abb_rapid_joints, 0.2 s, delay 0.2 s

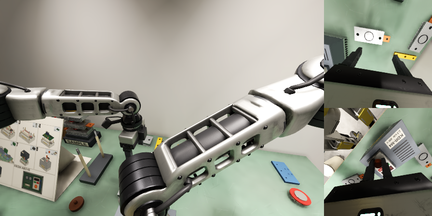R joints 106 -4 -105 119 -83 68 -29, 218 61 146, 0 1 -100, 52 86 1, 20. L joints 96 44 -104 104 -88 80 -32, 439 180 141, 0 0 -100, 100 -2 0, 88. Torso joints 426. Base. Camera 128 17 524, 85 17 -50, 19 -98 0
T_ROB_R: MoveAbsJ [106.3,-3.9,-104.8,119.4,-83.1,68.2,-28.9], vmax, fine, tool0;
T_ROB_R: g_MoveTo 20.4;
T_ROB_L: MoveAbsJ [96.2,43.6,-103.7,103.6,-87.8,79.8,-31.7], vmax, fine, tool0;
T_ROB_L: g_MoveTo 87.6;
Set_torso [425.5];
Set_base [0.0,0.0,0.0];

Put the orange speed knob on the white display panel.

T_ROB_R: MoveAbsJ [106.3,-3.6,-104.7,119.5,-82.9,68.3,-29.2], vmax, fine, tool0;
T_ROB_R: g_MoveTo 12.1;
T_ROB_L: MoveAbsJ [96.3,43.6,-103.7,103.6,-87.7,79.9,-31.8], vmax, fine, tool0;
Set_base [-0.1,0.1,0.0];
